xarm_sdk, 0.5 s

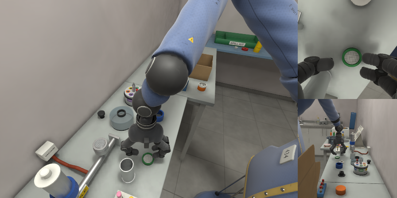R 539 130 43, 0 0 -100, -80 -60 0, 49, tips 0 -36 159, 15 35 160, -15 35 161. Camera 393 352 545, 41 -64 -65, -83 -56 3
arm.set_servo_cartesian([538.9, 129.9, 42.9, -180.0, -0.1, -53.0])
arm.set_gripper_position(272)
arm.move_thumb(0.0, -36.1, 159.2)
arm.move_index(15.2, 35.1, 160.4)
arm.move_middle(-15.2, 35.2, 160.6)

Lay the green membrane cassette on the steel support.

arm.set_servo_cartesian([528.6, 127.2, 12.3, -180.2, 0.0, -53.2])
arm.set_gripper_position(274)
arm.move_thumb(0.0, -36.0, 159.2)
arm.move_index(15.2, 35.2, 160.3)
arm.move_middle(-15.2, 35.3, 160.5)
